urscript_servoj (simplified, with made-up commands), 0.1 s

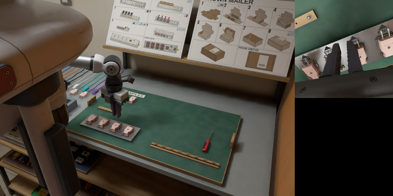R joints -68 97 96 131 88 80 127, 602 16 873, 0 -1 -100, -17 -99 1, 13. Torso joints 631. Base. Camera -130 -481 1505, 76 37 -54, 43 -90 0
servoj([-1.1819, 1.6980, 1.6765, 2.2856, 1.5386, 1.4003, 2.2180])
rq_move(226)
set_torso([0.631])
set_base([0.000, 0.000, 0.0000])

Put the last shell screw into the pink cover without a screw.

servoj([-1.1584, 1.6884, 1.6889, 2.1311, 1.5283, 1.4013, 2.2514])
